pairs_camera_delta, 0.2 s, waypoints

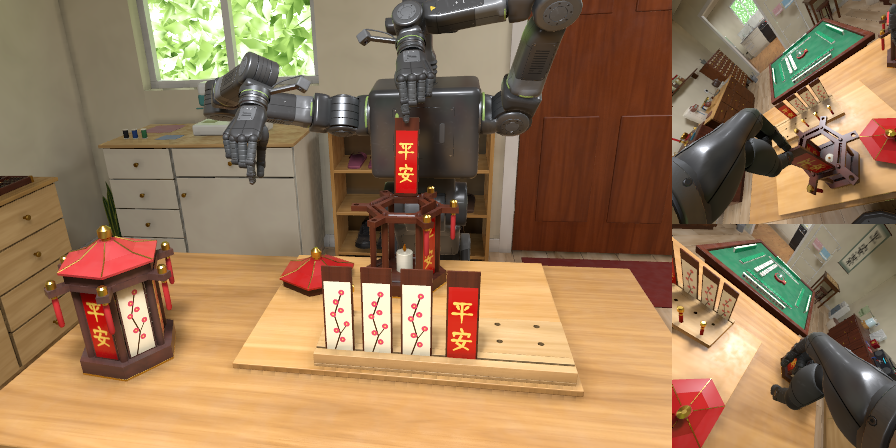R -162 -101 1094, 4 95 31, -20 31 -93, 19, tips 15 23 124, 15 71 126, 7 43 74, -10 40 66, -22 39 60. L 150 -229 1141, 5 96 26, 7 -26 96, 0, tips 15 -38 124, 17 -52 125, 6 -45 63, -10 -42 56, -22 -42 51. Base. Camera 589, -6 -93 -37

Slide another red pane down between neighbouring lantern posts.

R: position x=+0 y=+0 z=+0 grip=-1 thumb thumb_x=+0 thumb_y=+0 thumb_z=+0 index index_x=-1 index_y=-1 index_z=+0 middle middle_x=+0 middle_y=+0 middle_z=+0 ring ring_x=+0 ring_y=+0 ring_z=+0 little little_x=+0 little_y=+0 little_z=+0 | L: position x=+1 y=+6 z=+2 rotation rx=+0.1 ry=+0.0 rz=+0.0 grip=+1 thumb thumb_x=+1 thumb_y=-13 thumb_z=-5 index index_x=+2 index_y=+12 index_z=-5 middle middle_x=+0 middle_y=+0 middle_z=+0 ring ring_x=+0 ring_y=+0 ring_z=+0 little little_x=+1 little_y=+1 little_z=+0 | base forward=+0 left=+0 turn_left=+0.0
